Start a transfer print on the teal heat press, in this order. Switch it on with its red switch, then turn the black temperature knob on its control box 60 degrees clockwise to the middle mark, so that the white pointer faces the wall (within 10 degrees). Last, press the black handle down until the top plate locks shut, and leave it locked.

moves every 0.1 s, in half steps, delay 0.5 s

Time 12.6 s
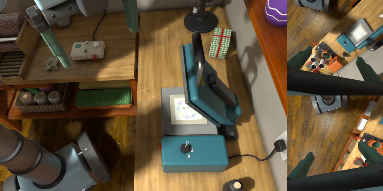C557 R387562256501600500584499554110e317521233 L476560315501600500584500555110e449521383

hold
L503516502498496499500
L505540507498488496500
L509562512495480493500
L512578514493472492460
L512588514493466489460
L507592513491466488460
L506592512491466488460
L506592512493466489460
L504590511493466489460
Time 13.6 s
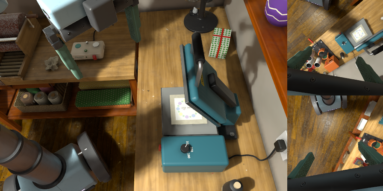C557 R387562256501600500584499554110e317521233 L477570316504600497577498564103e451526387

L501590508493466489462e500526516
L497590508493466489500
L495590506491466488500
L492590504491466488500
L489590501493466489500
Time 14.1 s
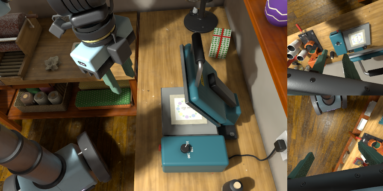C557 R387562256501600500584499554110e317521233 L479596320516598493552497586031e454542397

L484590500493466489500
L481588498491466488500
L478586496491466488500
L479586494491464488500
L482588494491464488500
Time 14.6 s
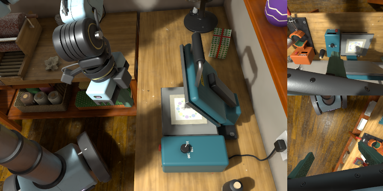C557 R387562256501600500584499554110e317521233 L477621322529596493522500598000e456549398

L488588493491466488500
L495590493491468488500
L501590496493466489500
L510590497493466489500
L518588496491468488500
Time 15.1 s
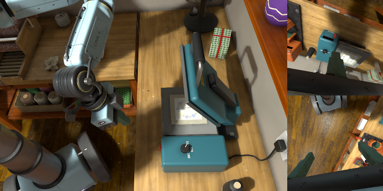C557 R387562256501600500584499554110e317521233 L472646321540592498489507599000e460575395

L525582497493470489500
L530574498495476491500e477546477
L530560501497486495500
L526544500
L516528500
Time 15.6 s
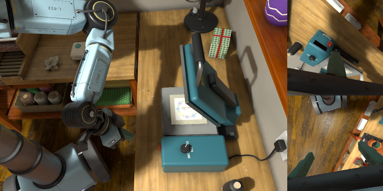C557 R387562256501600500584499554110e317521233 L472671320549587506459517590000e453605389

hold
L503500500
hold
hold
L506510499
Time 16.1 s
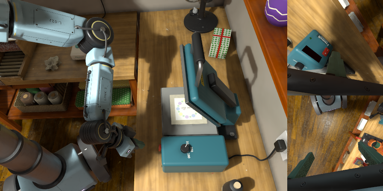C557 R387562256501600500584499554110e317521232 L479688320552585511447522582000e447616384

L514526501
L522532502
L526530500
L530524498
L530520498
L527516498
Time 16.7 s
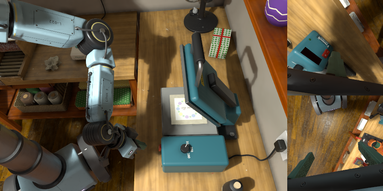C557 R387562256501600500584499554110e317521232 L480691320552585510447522582000e447617383

L526512500
L523508500
L520506500
L523506500
L526508500
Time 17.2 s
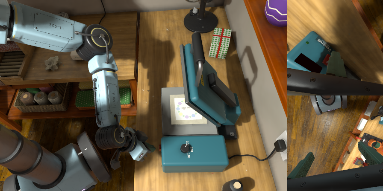C557 R387562256501600500584499554110e317521232 L488698320552585511447522582000e446620380

L527508501
hold
hold
L503496500
L477478500500500497540
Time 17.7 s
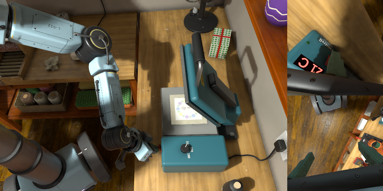C557 R386562256501600500584499554110e317521232 L491699320551585511447522582000e446620379

L457444499504500498540e512478517
L449418500510500500540
L474406497513498503538
L508406493513498503500
L543424488513498503500
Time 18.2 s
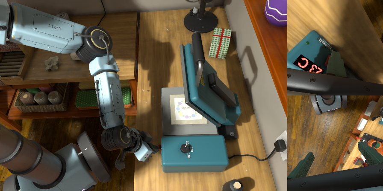C557 R388562256501600500584499554110e317521232 L490699320551585511447521582000e446620379

L568444482515498504500
L586468478516498502500
L594490477513498503500
L589510484512498501500
L577522489510498500500
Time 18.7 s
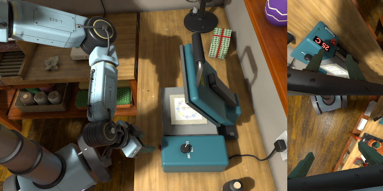C557 R387562256501600500584499554110e317521232 L486676318550584519446514583054e451614381

L555530495
L536532500
L519520502
L504506501
hold
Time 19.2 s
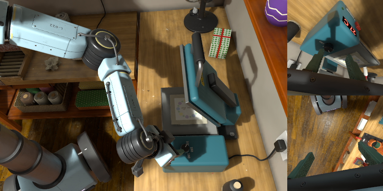C557 R387562256501600500584499554110e317521232 L509672314547582531443501582054e455613366

hold
L502510501500500500495
L502520501500500500488
L500516500
hold
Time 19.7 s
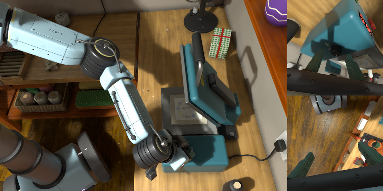C557 R387562256501600500584499554110e317521232 L516677313547582532443500582054e455615359

L500502500
L500502500500500500460
L500500500500500500460
L500500500500500500472
hold
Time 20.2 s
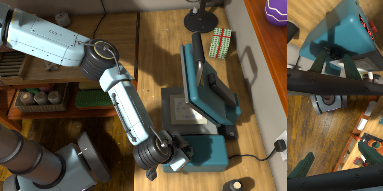C557 R387562256501600500584499554110e317521232 L516680314547582532443500582042e454616358

L501500498500502500500
L501500498500512500500
L501500498500522500500e509488527
L501500498500530500500
L501500498500536500500
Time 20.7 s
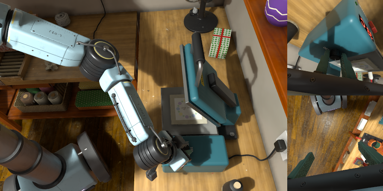C557 R387562256501600500584499554110e317521232 L516680314547582533443500582027e454616358

L501500498500536500500
L501500498500536500500
L501500498500536500500
L501500498500536500500
L502500497500536500500
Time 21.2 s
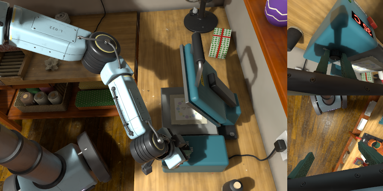C557 R387562256501600500584499554110e317521233 L516680313553582523459500591027e455614363

L502500497500536500500
L502500497500536500500
L502500497500536500500
L504500498500536500500
L504500498500536500500
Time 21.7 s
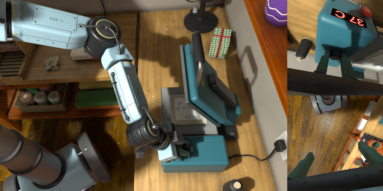C557 R387562256501600500584499554110e317521233 L516680313557582504493500600027e456609374

L504500498500532500500
L504500498498526499500
L504500498498514499500
hold
hold
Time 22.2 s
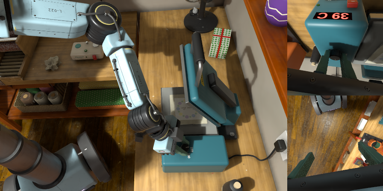C557 R387562256501600500584499554110e317521233 L516680313555582484528500596027e457603382

L504500498498500499518
hold
hold
L500502500500498500500
L496496502500498500508
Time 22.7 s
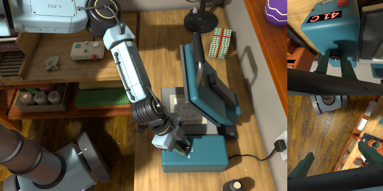C557 R387562256501600500584499554110e317521233 L516680313552582475544500590027e458599385

L486474504500500500500
L474450507504504498500
L464430517514510496500
L456418527522518492500
L456412537526522490500
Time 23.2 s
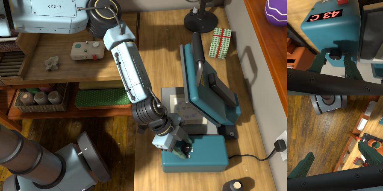C557 R387562256501600500584499554110e317521233 L516680312552582475543500590052e458599385

L458414543527524491513
L463414547527524491500
L469412549527524491500
L479410550527522491500e478396521
L488406551529522489500
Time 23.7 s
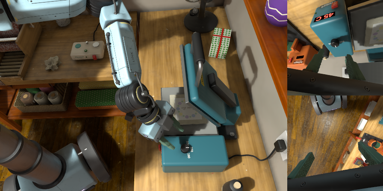C557 R387562256501600500584499554110e317521233 L507662317554582479552488585053e460586391

L496406553529524489500
L503404551527524491500
L509406550527522491500
L515406550527522491500
L520408549526524490500
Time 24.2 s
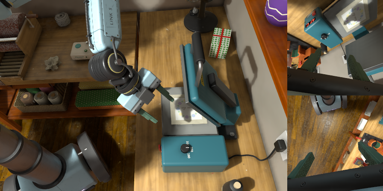C557 R387562256501600500584499554110e317521233 L498638329558581488566463565066e457557398

L529414548526524490500
L550434547529524489500e459460501
L569462542527522491500e492490501
L582504529525520491500
L584540513520518490500
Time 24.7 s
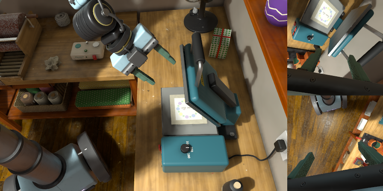C557 R387562256501600500584499554110e317521233 L500611343563577495573442536066e442527401

L573552504512512494500
L557550502
L541540499501500498500
L527530498
L514514498
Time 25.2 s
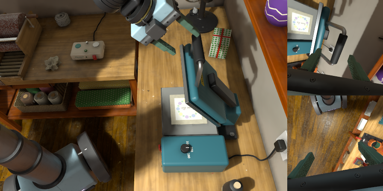C557 R387562256501600500584499554110e317521232 L517601354569572499572431504066e435518400

hold
hold
hold
L500500497500500500482
L498498496500500500460
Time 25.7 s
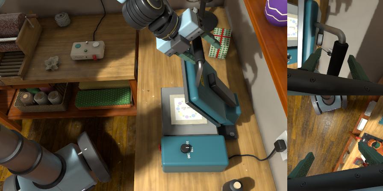C557 R387562256501600500584499554110e317521232 L530612354571571499571429499066e447529398

L497498498500500500460
L500498500500500500460
L502498501500500500465
hold
hold
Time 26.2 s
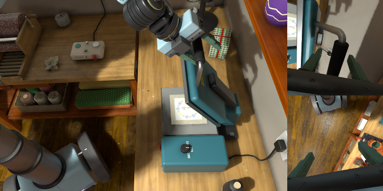C557 R387562256501600500584499554110e317521232 L530612354571571499571429499056e448530398

L499502502
L484510500500500503500
L466522501499500504500
L445538502500500510500
L430552501501500518500
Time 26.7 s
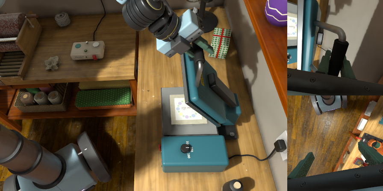C557 R387562256501600500584499554110e317521232 L529612354571571499571429499024e447530398

L428562502500500520500
L430568501500500520500
L436570501498500519500
L440570501499500517500
L446572501499500514500
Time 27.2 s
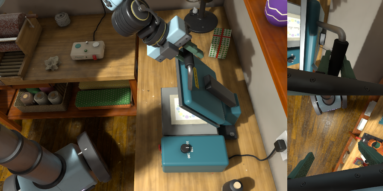C557 R387562256501600500584499554110e317521232 L521616354572569500569428499024e446531400

L446578501499500517500
L450582502500500520500
L456580501500500520500
L462580500499500517500
L467578500499500517500
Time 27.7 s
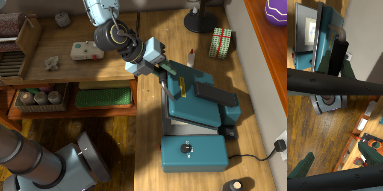C557 R387562256501600500584499554110e317521232 L504634354566576500576434499024e448537402

L474574500499500514500
L482564501499500512500
L484558500499500514500
L487552500500498516500
L490540500
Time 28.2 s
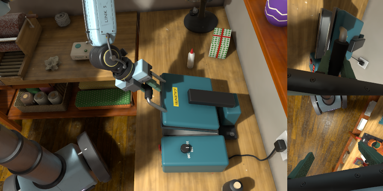C557 R387562256501600500584499554110e317521232 L492655354558582499582442499024e454550401

L493528499499500512500
L496518499
hold
hold
L497510500498500509526
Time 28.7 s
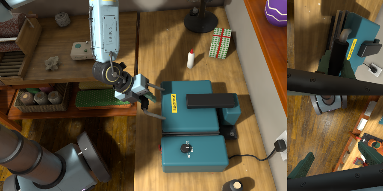C557 R387562256501600500584499554110e317521232 L488672354554584500584446499024e458564399

L498504499498500509532
L500502500
hold
hold
L497496500500500503521
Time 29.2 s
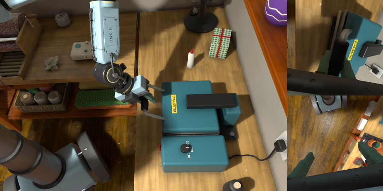C557 R387562256501600500584499554110e317521232 L488672354553585500585447499024e458566399

L490482500501500508500
L477462500500500513500
L469442501499500517500
L467430500500500520500
L473428502501500521500
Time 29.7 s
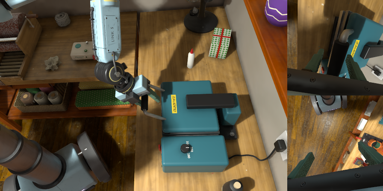C557 R387562256501600500584499554110e317521232 L488672354550586499586450499063e458565399

L480432502501500521500
L486442502501500518500
L490456500500500516500
L496476499500500510500
hold
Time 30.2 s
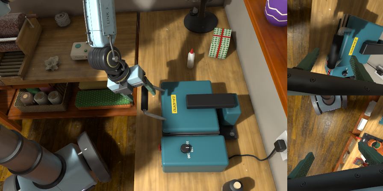C557 R387562256501600500584499554110e317521233 L481658354537593499593463499077e455551400

hold
hold
hold
hold
hold
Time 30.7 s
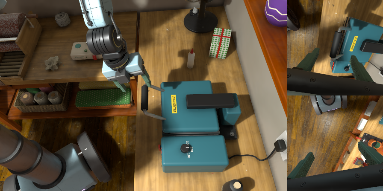C557 R387562256501600500584499554110e317521232 L478646354525597500597475499077e449534399

hold
hold
hold
hold
hold
